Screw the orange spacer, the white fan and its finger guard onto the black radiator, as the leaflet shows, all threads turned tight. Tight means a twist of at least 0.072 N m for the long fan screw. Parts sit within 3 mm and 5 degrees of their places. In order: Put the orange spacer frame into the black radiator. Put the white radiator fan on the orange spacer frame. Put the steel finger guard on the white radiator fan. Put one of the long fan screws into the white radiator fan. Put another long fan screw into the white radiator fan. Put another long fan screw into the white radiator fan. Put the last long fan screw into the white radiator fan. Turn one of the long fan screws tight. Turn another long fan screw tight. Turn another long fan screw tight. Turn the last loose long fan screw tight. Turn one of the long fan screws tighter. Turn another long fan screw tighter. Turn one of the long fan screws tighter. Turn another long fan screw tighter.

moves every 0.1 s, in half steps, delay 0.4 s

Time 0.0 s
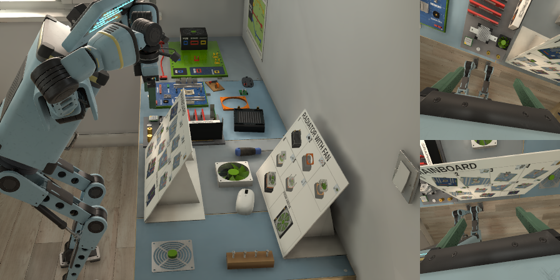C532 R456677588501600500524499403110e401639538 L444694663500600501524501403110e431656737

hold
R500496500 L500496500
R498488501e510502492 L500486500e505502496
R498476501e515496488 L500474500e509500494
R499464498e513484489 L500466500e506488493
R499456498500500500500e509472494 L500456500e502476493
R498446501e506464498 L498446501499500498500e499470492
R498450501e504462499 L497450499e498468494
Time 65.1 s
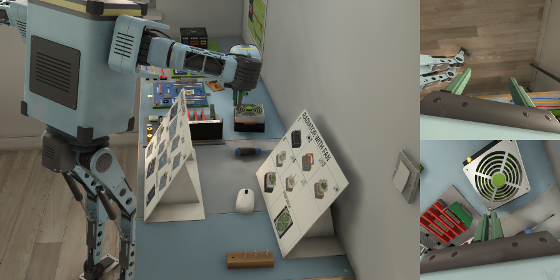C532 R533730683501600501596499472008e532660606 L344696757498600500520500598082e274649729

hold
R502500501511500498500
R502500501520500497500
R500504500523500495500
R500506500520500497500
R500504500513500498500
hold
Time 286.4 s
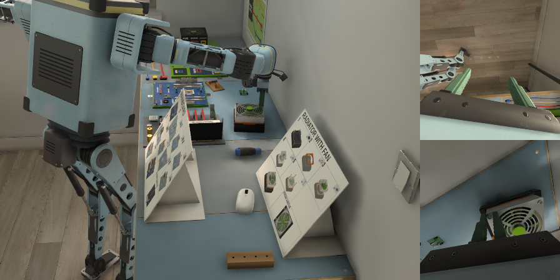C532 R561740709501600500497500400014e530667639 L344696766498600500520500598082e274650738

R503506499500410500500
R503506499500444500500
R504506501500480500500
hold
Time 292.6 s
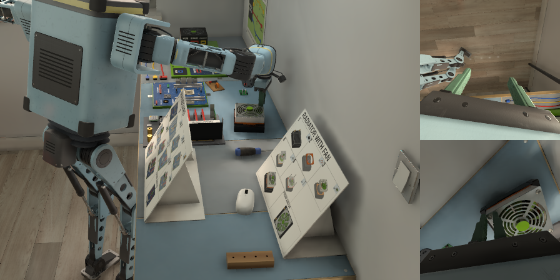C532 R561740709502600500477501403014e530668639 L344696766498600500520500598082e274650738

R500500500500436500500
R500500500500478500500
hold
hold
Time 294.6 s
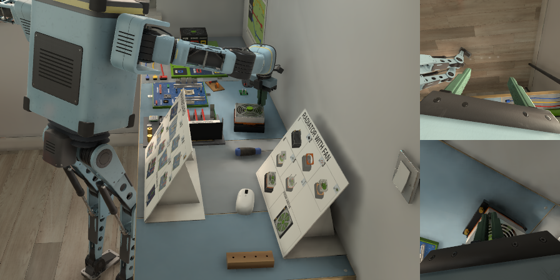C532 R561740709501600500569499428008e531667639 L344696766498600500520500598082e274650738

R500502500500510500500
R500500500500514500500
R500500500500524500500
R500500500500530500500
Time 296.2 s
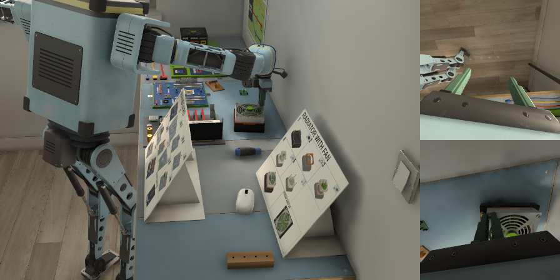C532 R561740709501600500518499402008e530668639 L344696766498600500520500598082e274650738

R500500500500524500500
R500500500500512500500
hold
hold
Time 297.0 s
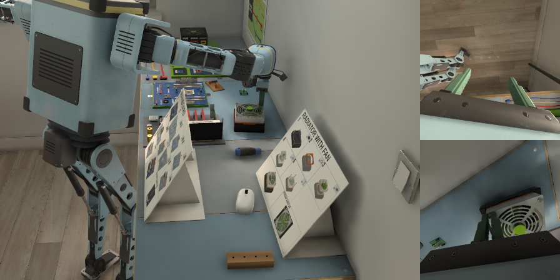C532 R561740709501600500484500401008e530668639 L344696766498600500520500598082e274650738

R500502500500574500500
R500502500500574500500
R500500500500564500500
R500500500500544500500
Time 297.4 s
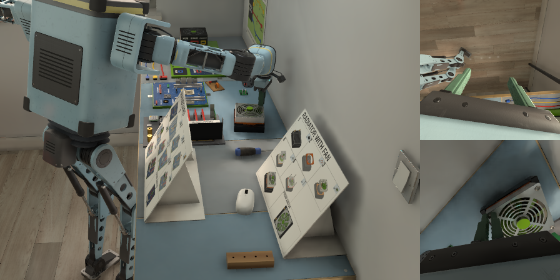C532 R561740709501600500456500410008e530669639 L344696766498600500520500598082e274650738

R500500500500528500500
R500500500500524500500
R500500500500522500500
R500500500500514500500
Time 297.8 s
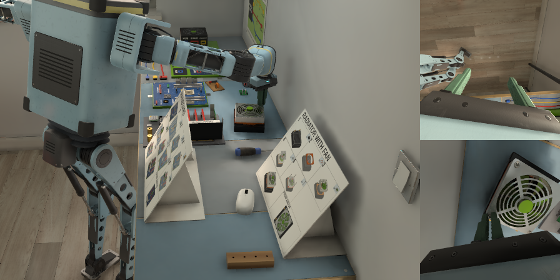C532 R561740709501600500417501445008e530670639 L344696766498600500520500598082e274650738

hold
hold
R500500500500500500510e492524497
R500500500500500500508
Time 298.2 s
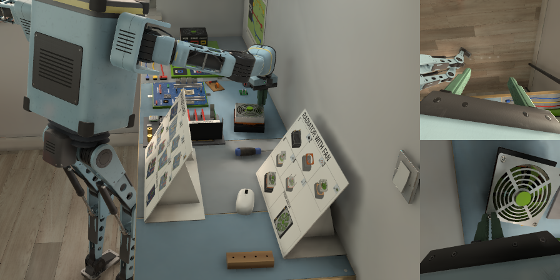C532 R561740709501600500407501462007e530670639 L344696766498600500520500598082e274650738

R499502497
R500500500
hold
hold
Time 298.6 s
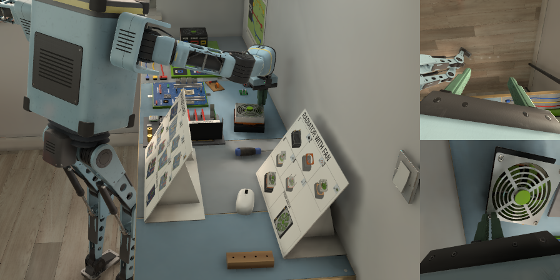C532 R561740709501600500407501464013e529672639 L344696766498600500520500598082e274650738

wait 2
R500500500500464500500
R500500500500426500500
R500500500500412500500
R500500500500412500500
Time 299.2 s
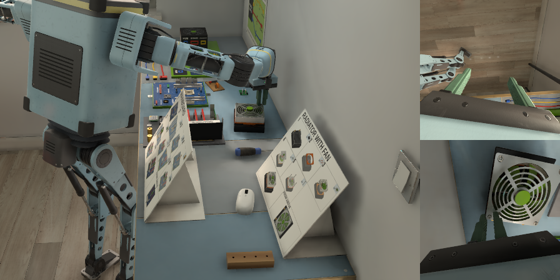C532 R561740709501600500407501464015e529673639 L344696766498600500520500598082e274650738

R500500500500412500500
R500500500500412500500
R500500500500410500500
R500500500500410500500
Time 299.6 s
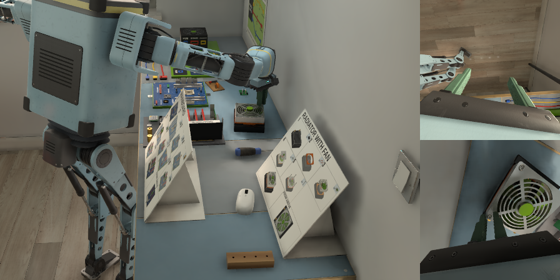C532 R561740709501600500425501434015e529672639 L344696766498600500520500598082e274650738

R500500500500412500500
R500500500500418500500
R500500500500448500500
hold
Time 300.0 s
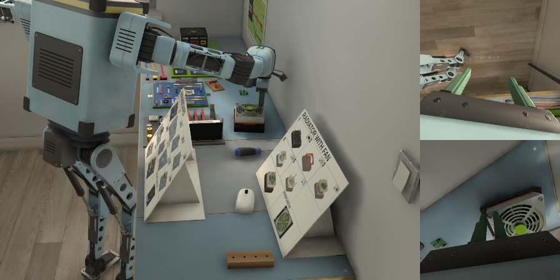C532 R561740709501600500491500400015e529671639 L344696766498600500520500598082e274650738

hold
hold
R500500500500548500485
R500500500500594500500
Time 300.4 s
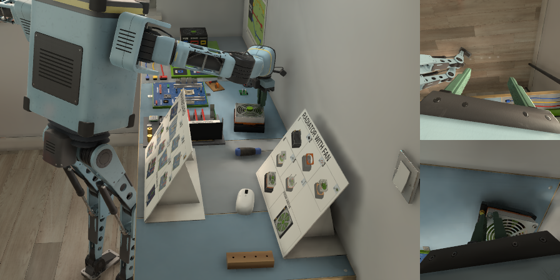C532 R561740709501600500545500411015e530671639 L344696766498600500520500598082e274650738

R500500500500608500500
R500500500500604500500
R500500500500486500500
hold
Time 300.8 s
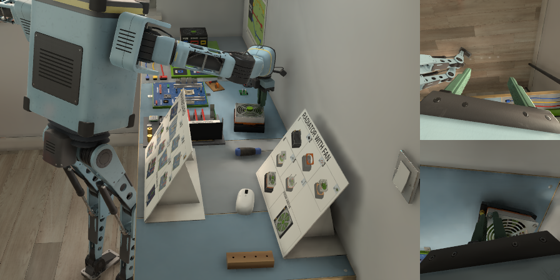C532 R561740709501600500533500406009e530671639 L344696766498600500520500598082e274650738

hold
hold
hold
R500500500500500500510
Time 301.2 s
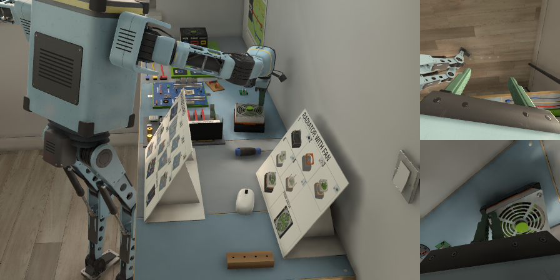C532 R561740709501600500474500403008e529672639 L344696766498600500520500598082e274650738

R500500500500500500507
R500500500500498500500
R500500500500476500500
R500500500500450500500
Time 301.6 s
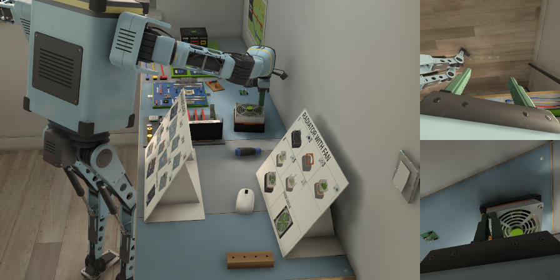C532 R561740709501600500499500400008e529671639 L344696766498600500520500598082e274650738

R500500500500438500500
R500500500500438500500
R500500500500460500500
hold
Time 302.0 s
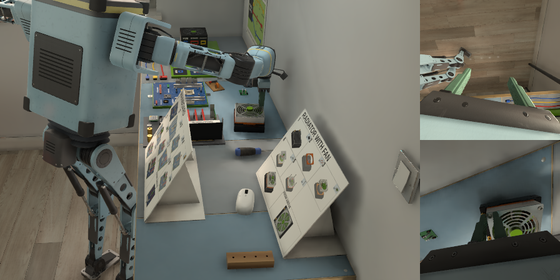C532 R561740709501600500506500400015e529671639 L344696766498600500520500598082e274650738

hold
R500500500500546500485
R500500500500594500500
R500500500500610500500
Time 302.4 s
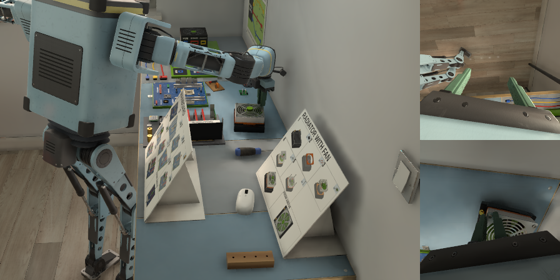C532 R561740709501600500545500411015e530671639 L344696766498600500520500598082e274650738

R500500500500610500500
R500500500500610500500
R500502500500604500500
R500500500500564500500
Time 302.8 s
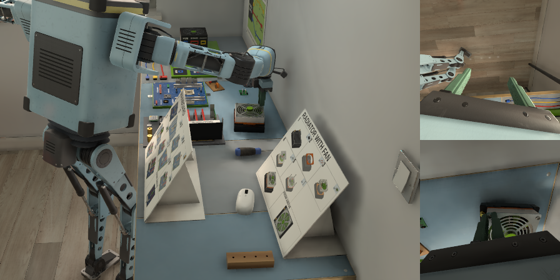C532 R561740709501600500513500401008e529671639 L344696766498600500520500598082e274650738

R500500500500522500500
R501500498500504500500
hold
R501500498500500500510
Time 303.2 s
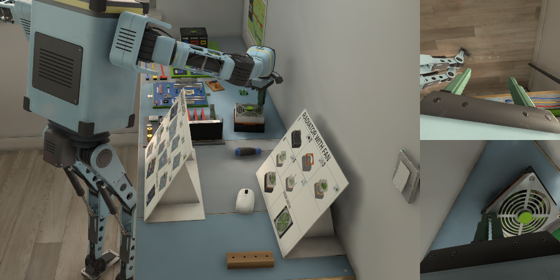C532 R561740709501600500437501422008e529673639 L344696766498600500520500598082e274650738

R501502498500500500508
hold
hold
R499500502500492500500
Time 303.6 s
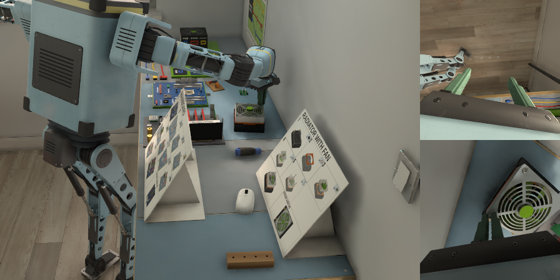C532 R561740709501600500430501429007e529673639 L344696766498600500520500598082e274650738

R499500502500454500500
R499500502500412500500
R500500500500394500500
R500500500500390500500
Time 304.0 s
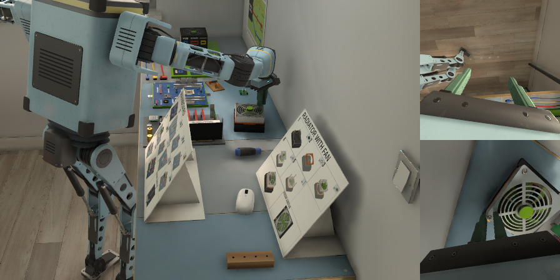C532 R561741709501600500430501428015e529673639 L344696766498600500520500598082e274650738

R500500500500390500500
R500500500500396500500
R500500500500436500500
R500500500500478500500
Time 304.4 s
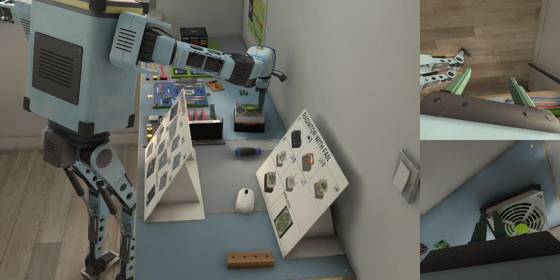C532 R561740709501600500487500401015e529672639 L344696766498600500520500598082e274650738

hold
hold
R500500500500548500485
R500500500500594500500
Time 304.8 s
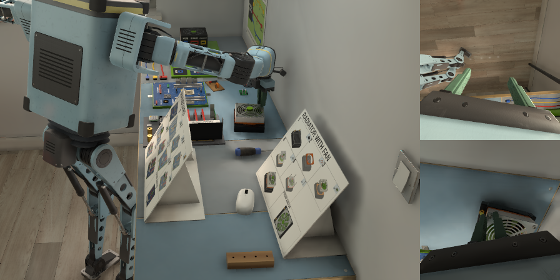C532 R561741709501600500546500411015e530671639 L344696766498600500520500598082e274650738

R500500500500608500500
R500500500500610500500
R500500500500612500500
R500500500500604500500
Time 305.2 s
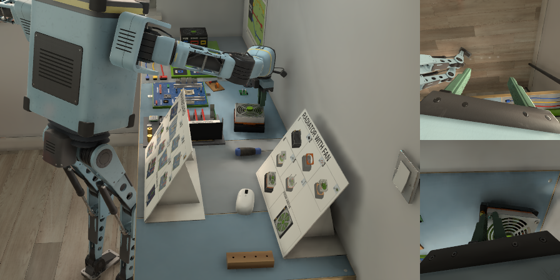C532 R561740709501600500523500403009e529671639 L344696766498600500520500598082e274650738

R500500500500564500500
R500500500500522500500
hold
hold
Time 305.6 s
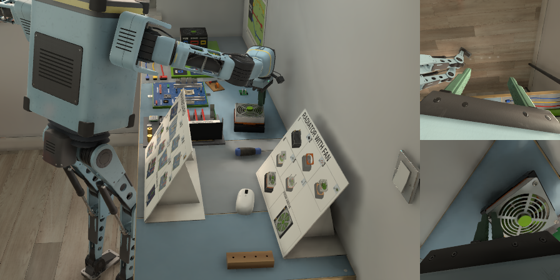C532 R561740709501600500444501417008e529673639 L344696766498600500520500598082e274650738

R498500499500500500510
R498500499500500500507
hold
hold
R502500501500476500500
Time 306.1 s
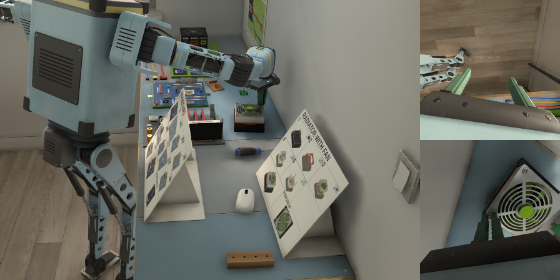C532 R561740709501600500430501429008e529673639 L344696766498600500520500598082e274650738

R502500501500430500500
R500500500500400500500
R500500500500390500500
R500500500500390500500
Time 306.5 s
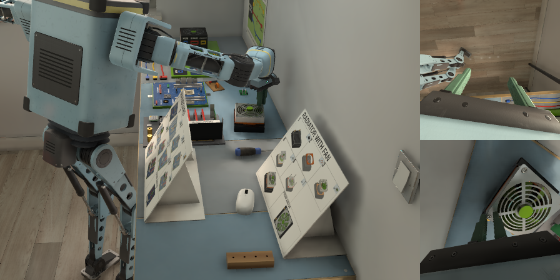C532 R561740709501600500430501429015e529673639 L344696766498600500520500598082e274650738

R500500500500390500500
R500500500500414500500
R500500500500458500500
hold
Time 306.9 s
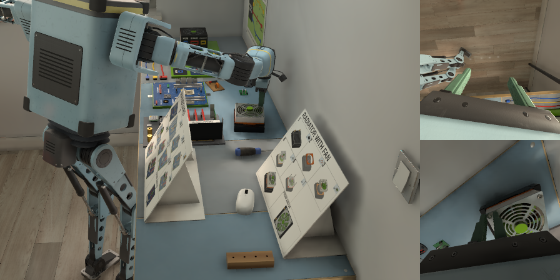C532 R561740709501600500477500403015e529672639 L344696766498600500520500598082e274650738

hold
R500500500500548500485
R500500500500594500500
R500500500500610500500
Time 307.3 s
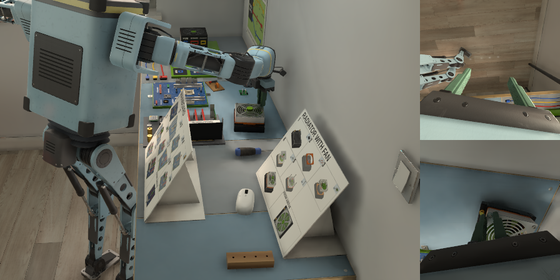C532 R561741709501600500546500411015e529671639 L344696766498600500520500598082e274650738

R500500500500610500500
R500500500500610500500
R500500500500604500500
R500500500500566500500
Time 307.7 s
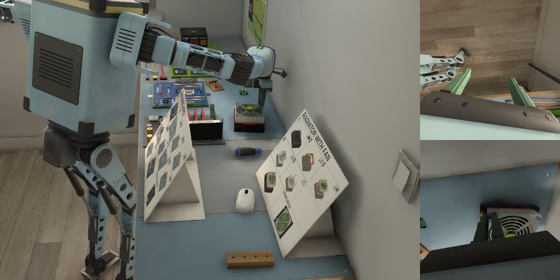C532 R561740709501600500514500401008e529672639 L344696766498600500520500598082e274650738

hold
hold
hold
R498500499500500500510
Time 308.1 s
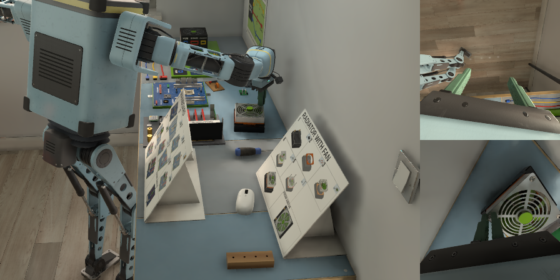C532 R561740709501600500437501422008e529673639 L344696766498600500520500598082e274650738

R498500499500500500507
hold
hold
R502500501500476500500
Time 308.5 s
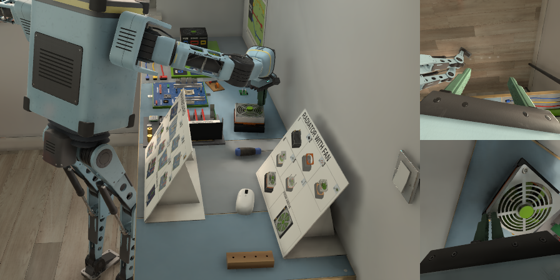C532 R561740709501600500430501429008e529673639 L344696766498600500520500598082e274650738

R502500501500430500500
R500500500500400500500
R500500500500392500500
R500500500500390500500
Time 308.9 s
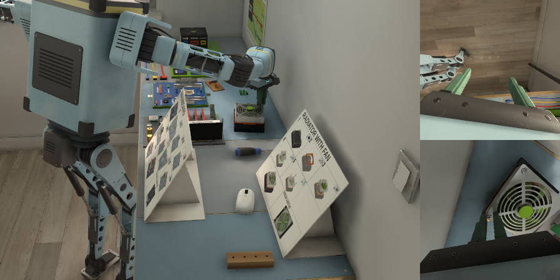C532 R561740709501600500430501429015e529673639 L344696766498600500520500598082e274650738

R500500500500388500500
R500500500500414500500
R500500500500460500500
R500500500500490500500
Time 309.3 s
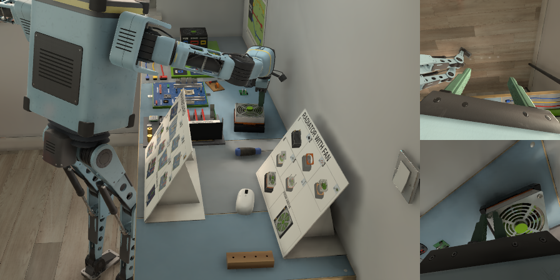C532 R561740709501600500487500401015e529672639 L344696766498600500520500598082e274650738

hold
hold
hold
R500502500
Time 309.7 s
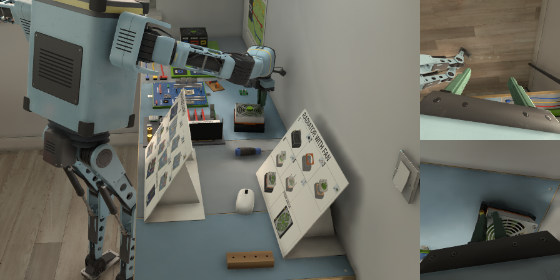C532 R561741709502600500546500411015e529671639 L344696766498600500520500598082e274650738

hold
hold
R500502500499500502485
hold
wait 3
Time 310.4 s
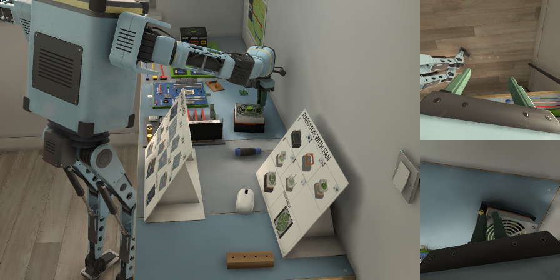C532 R561741709501600500546500411015e529672639 L344696766498600500520500598082e274650738

hold
hold
hold
hold
hold
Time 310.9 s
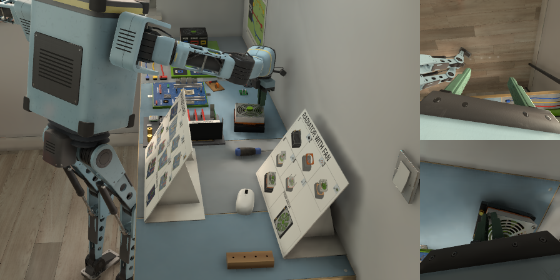C532 R561740709501600500546500411009e529672639 L344696766498600500520500598082e274650738

R500502500500518500500
R500502500500534500500
R500502500500542500500
R500500500500488500500
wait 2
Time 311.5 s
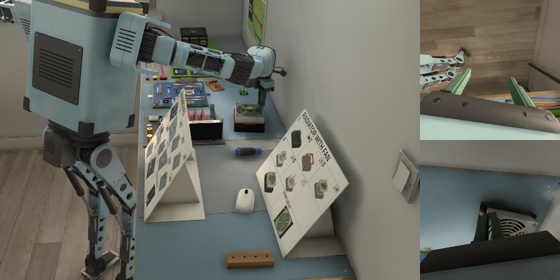C532 R561741709501600500541500409008e529672639 L344696766498600500520500598082e274650738

hold
hold
R500500500500500500510
R500502500500500500507
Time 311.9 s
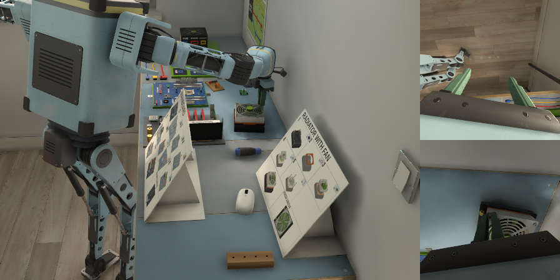C532 R561740709501600500539500408008e529672639 L344696766498600500520500598082e274650738

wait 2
R500502500500490500500
R500502500500464500500
R500502500500454500500
R500502500500472500500
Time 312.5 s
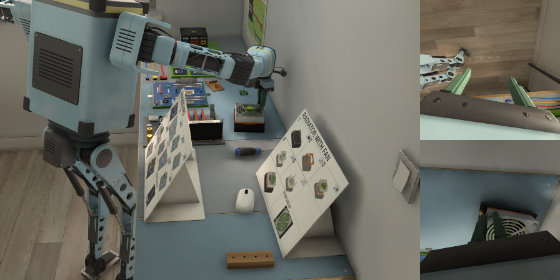C532 R561741709501600500539500408015e529672639 L344696766498600500520500598082e274650738

hold
hold
R500502500500546500485
R500502500500592500500
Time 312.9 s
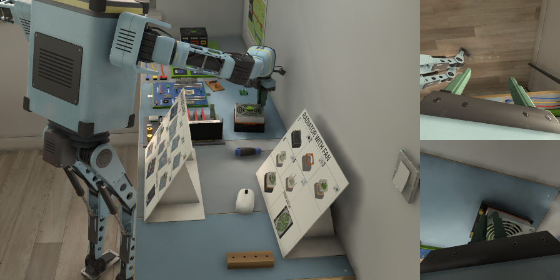C532 R561741709501600500558500418015e529671639 L344696766498600500520500598082e274650738

R500502500500610500500
R500502500500612500500
R500502500500612500500
R500502500500604500500
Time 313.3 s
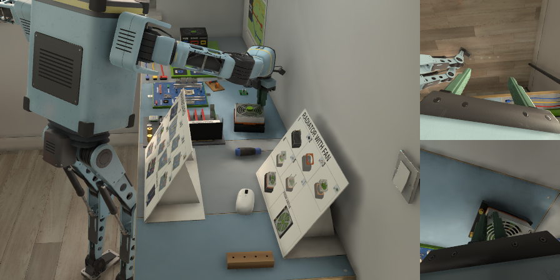C532 R561741709501600500549500413009e529672639 L344696766498600500520500598082e274650738

R501502498500564500500
R500500500500496500500
hold
hold
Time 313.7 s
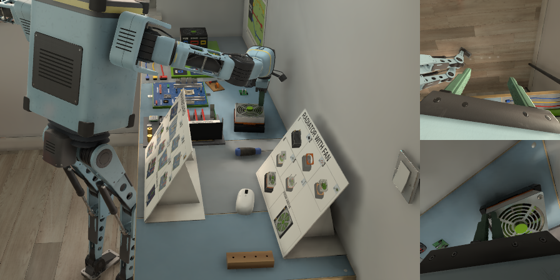C532 R561740709501600500479500402008e529673639 L344696766498600500520500598082e274650738

hold
hold
R500500500500500500510
R500500500500500500506
